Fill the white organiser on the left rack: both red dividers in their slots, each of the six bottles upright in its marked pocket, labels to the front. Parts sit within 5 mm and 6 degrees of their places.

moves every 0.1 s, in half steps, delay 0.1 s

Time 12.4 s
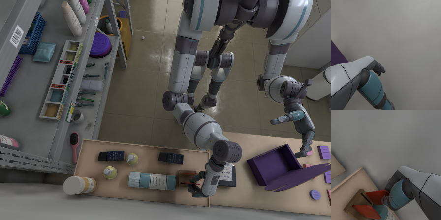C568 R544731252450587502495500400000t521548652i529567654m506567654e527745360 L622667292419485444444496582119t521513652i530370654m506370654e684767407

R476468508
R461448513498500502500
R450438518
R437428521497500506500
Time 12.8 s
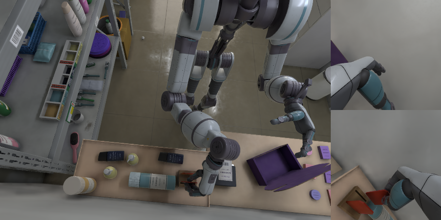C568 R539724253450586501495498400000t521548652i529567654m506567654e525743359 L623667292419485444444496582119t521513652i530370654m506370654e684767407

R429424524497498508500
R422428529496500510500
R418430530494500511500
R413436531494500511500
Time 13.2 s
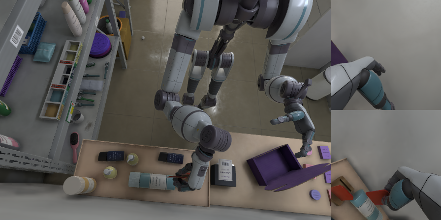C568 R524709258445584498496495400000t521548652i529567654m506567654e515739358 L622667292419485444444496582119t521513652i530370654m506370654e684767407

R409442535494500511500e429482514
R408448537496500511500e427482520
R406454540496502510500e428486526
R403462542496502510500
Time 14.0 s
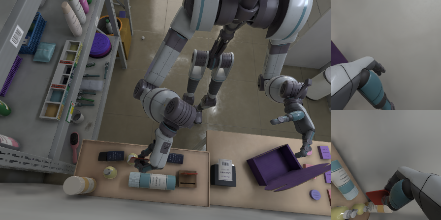C568 R485691275434575493498488401000t521548652i529567654m506567654e487735369 L623667292419485444444496583119t521513652i530370654m506370654e684767407

R406496561501502506500
R407500565501502506500
R411504568501502506500
R414510572503502505500
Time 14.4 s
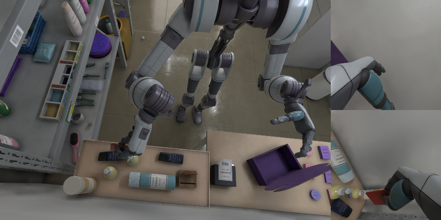C568 R466690287431572493497488401000t521548652i529567654m506567654e475736382 L623667292419485444444496583119t521513652i530370654m506370654e684767407

R416512575505502505500
R418514575506502503500
R419518577506502503500
R423518580506502503500
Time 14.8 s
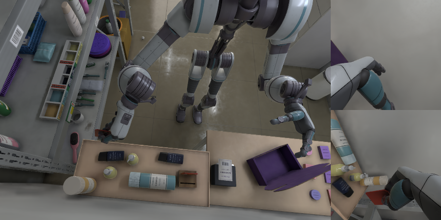C568 R448693302429570496497491400000t521548652i529567654m506567654e466737400 L622667292419485444444496583119t521513652i530370654m506370654e684767407

R425520580508502501500
R425518580508502499500t502524490m500490495
R425518580510502500500
R425516582512502500500
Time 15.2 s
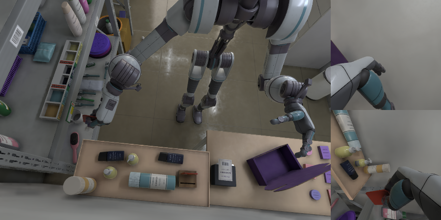C568 R433697319429570499496495400000t521548652i529567654m505566654e461739418 L623667292419485444444496583119t521513652i530370654m506370654e684767407

R425516582512502500500
R423512580513504498500e499504555
R421512578513504496500e496500548
R419508577513502496500e492494545
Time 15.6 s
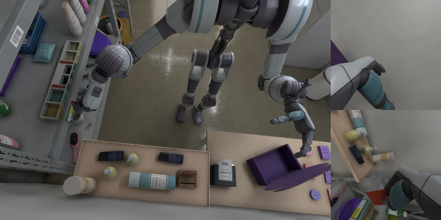C568 R417700336429571506495503400000t521548652i529567654m505566654e460740432 L622667292419485444444496583119t521513652i530370654m506370654e684767407

R418508575515502497500e488490545
R416502575514502498500e486484536
R415502570515502497500
R418506565513502496500
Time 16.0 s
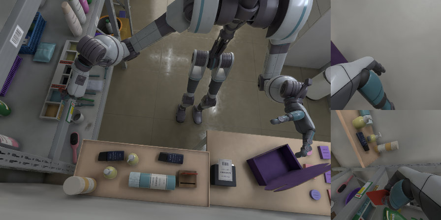C568 R400701351431571513495513401000t521548652i529567654m505566654e458738440 L622667292419485444444496583119t521513652i530370654m506370654e684766407

R421504555511502498500
R433506545508502499500
R447506537506500499500
R461508526
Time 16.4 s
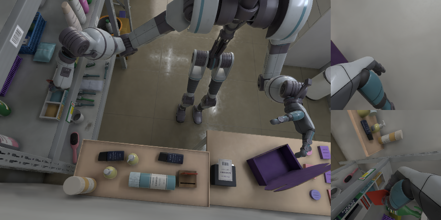C568 R385702362433572519494520402000t521548652i529567654m505566654e455735445 L622667292419485444444496582119t521513652i530370654m506370654e684767407

R473510518
R486508510
hold
hold
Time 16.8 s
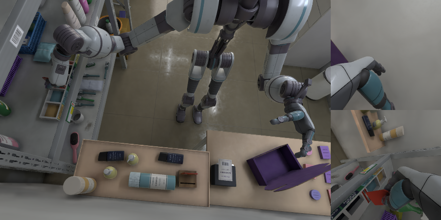C568 R380704366433572519495520402000t521548652i529567654m505566654e455735447 L622667292419485444444496582119t521513652i530370654m506370654e684767407

hold
hold
R498504498501498496500
R498508498499496492500
R498512498499496494500
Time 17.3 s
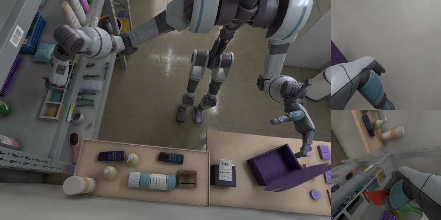C568 R380704365433572519495521402000t521548652i529567654m505566654e455735447 L623667292419485444444496582119t521513652i530370654m506370654e684767407

R500514498t501524491
R500512500
R500510500
R500508498
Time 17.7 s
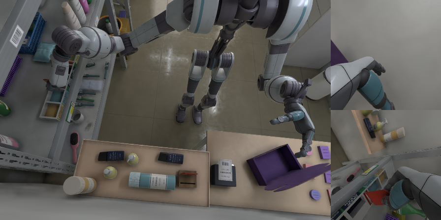C568 R380707365435574517497520402000t521548653i529567654m505566654e456736447 L622667292419485444444496582119t521513652i530370654m506370654e684767407

R501506496
R499502496
R499502494
R499502496498500500500
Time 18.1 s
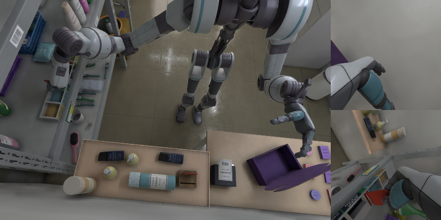C568 R380708365435574517497520402000t521548653i529567654m505566654e456736447 L623667292419485444443496582119t521513652i530370654m506370654e684767407

R500502498496500499500
R501500506487500502500
R502500514481500503500
R502500521479500502500
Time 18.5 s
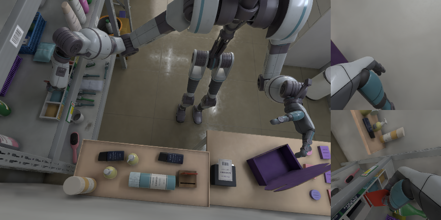C568 R380708364435575515497517401000t520548653i529567654m505566654e457738447 L622667292419485444444496582119t521513652i530370654m506370654e684767407

R502500523479500502500
R501502518481500503500
R502504514487500502500
R501504508
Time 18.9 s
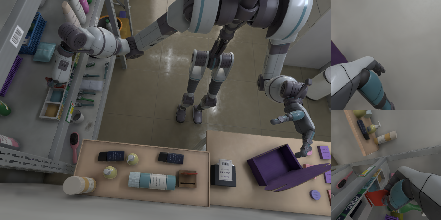C568 R380708368434575504497502400000t520548653i529567654m505566654e465744448 L623667292419485444444496582119t521513652i530370654m506370654e684767407

hold
R498502500500500500500
hold
hold
R500506502500498500500
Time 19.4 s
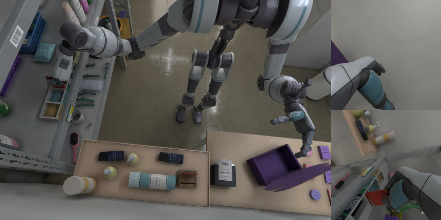C568 R380708369434575502497500400000t520548653i529567654m505566654e466746448 L623667292419485444444496582119t521513652i530370654m506370654e684767407

R499510504498496502500
R499512504498496500500
R496512501499498496500
R492510501500500490500
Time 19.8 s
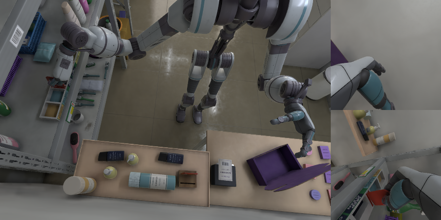C568 R380710369433574500499499400000t520548653i529567654m505566654e468747449 L623667292419485444444496582119t521513652i530370654m506370654e684767407

R487510502498500486500
R487508502497500483500
R486508502497500481500
R486508502499500484500
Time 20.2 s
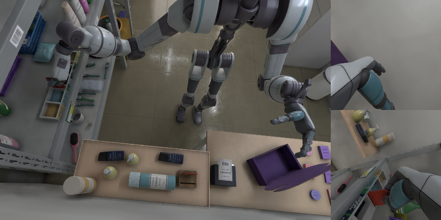C568 R379712369440580499499498400000t520548653i529567654m505566654e466746448 L623667292419485444444496582119t521513652i530370654m506370654e684767407

R488510500498500486500e487490481
R492512501500500488500
R492512501500500490500
R496512501
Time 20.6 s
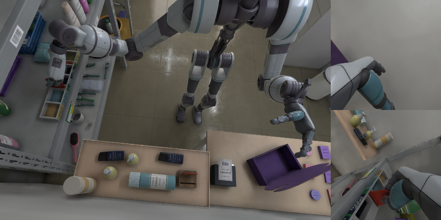C568 R377714369449586498499497400000t520548653i529567654m505566654e463744445 L623667292419485444443496582119t521513652i530370654m506370654e684767407

R498512502
R498510500
R498508500500500498500
R498504500
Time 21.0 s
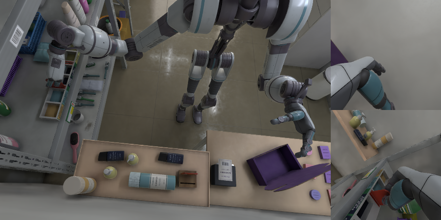C568 R377715369451587498499497400000t520548653i529567654m505566654e463743444 L623667292419485444444496582119t521513652i530370654m506370654e684767407

R498502500
R498500500
hold
hold
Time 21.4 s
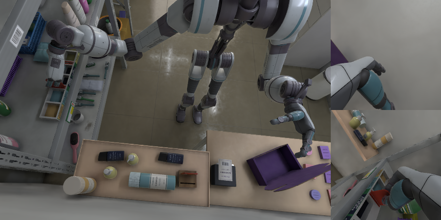C568 R377714369452587498499497400000t520548653i529567654m505566654e463743444 L623667292419485444443496582119t521513652i530370654m506370654e684767407

Rt500512496i500492498m501495498
Rt499500500i500499500m500499500
Rt500499500i500501500m500501500
hold
Rt500500499i500501499m500501499
Rt500500499i500501500m500501500
Rt500496500i500505500m500506500
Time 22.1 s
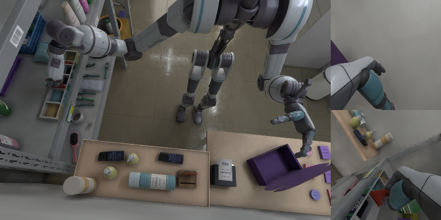C568 R377714369451587498499497400002t520546653i529569654m505568654e463743444 L622667292419485444444496582119t521513652i530370654m506370654e684767407

Rt500494500i500507500m500508500
Rt501494501i501505500m501506500
Rt501498500i501502500
R504494501
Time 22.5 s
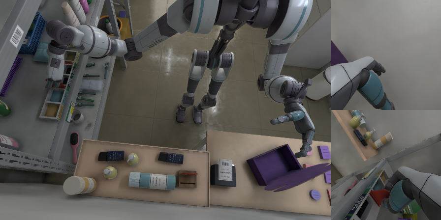C568 R377715369451587498499497400014t521540653i529575654m505575654e463743444 L622667292419485444444496582119t521513652i530370654m506370654e684767407

R512480500t500501500
R522462500
R530448501
R541448495
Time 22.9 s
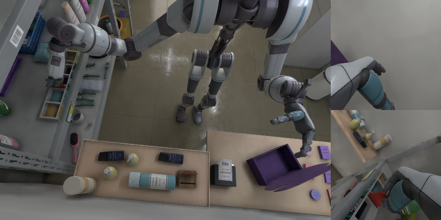C568 R380709369451587498499497400014t521541653i530575654m506575654e462742444 L622667292419485444443496582119t521513652i530370654m506370654e684767407

R555458485500500500500
R571478468500500502500t500496500i500505500m500504500e507508483
R582498449499498504500
R588516436497498506500
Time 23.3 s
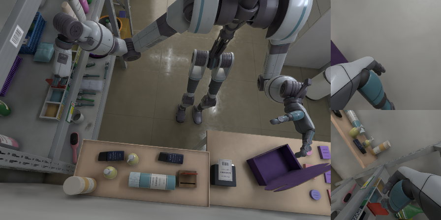C568 R392702365450587498499497400017t521539653i530577654m506577654e460741442 L622667292419485444443496582119t521513652i530370654m506370654e684767407

R589526430495496507500
R587530430494496509500
R587530432494496511500e548538490
R587530430494496513500e551538489
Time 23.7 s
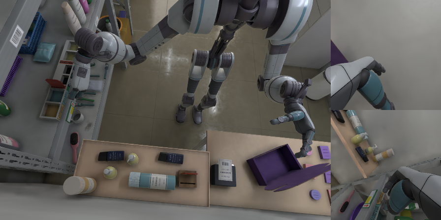C568 R409707351445583494501494400022t521537653i530580654m506579654e468748440 L622667292419485444443496582119t521513652i530370654m506370654e684767406

R590528428494494513500e549534488
R590528428494494513500
R589524430494496511500
R589524430494498511500
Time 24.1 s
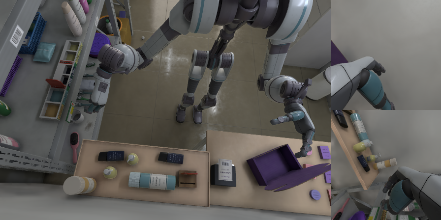C568 R427712337437577489505490401022t521537653i530580654m506579654e477754438 L622667292419485444443496582119t521513652i530370654m506370654e684767407

R591520431494498511500
R591520431496498511500e538522468
R593516431496498511500e539520460
R593514431498498510500e539518454
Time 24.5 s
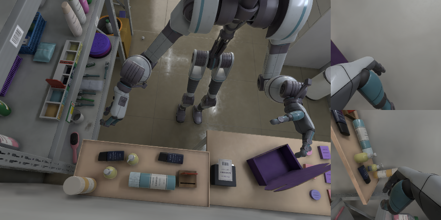C568 R446716323431572487506488401022t521537653i530580654m506579654e484759433 L622667292419485444443496582119t521513652i530370654m506370654e684767407

R595512433498500510500e537514450
R595512433498502510500e538512446
R595512435500502510500e541512440
R595508435502502511500
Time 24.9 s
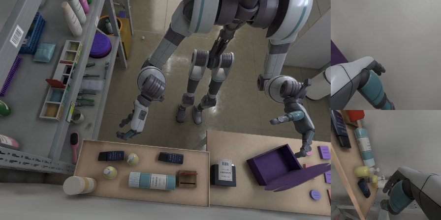C568 R465718309426566487506487401022t521537653i530580654m506579654e492762423 L622667292419485444443496582119t521513652i530370654m506370654e684767407

R597508436503502509500
R599506436503504509500
R599506436503504509500
R601506436505504509500
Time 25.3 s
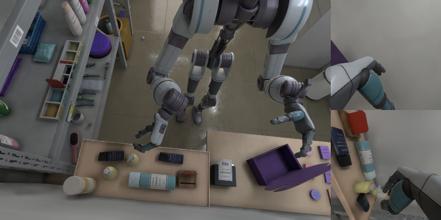C568 R485719296421561490505489401022t521537653i530580654m506579654e502763408 L622667292419485444443496582119t521513652i530370654m506370654e684767407

R600506438505504509500
R600504440505506507500
R600506440507506507500
R602506441507506507500
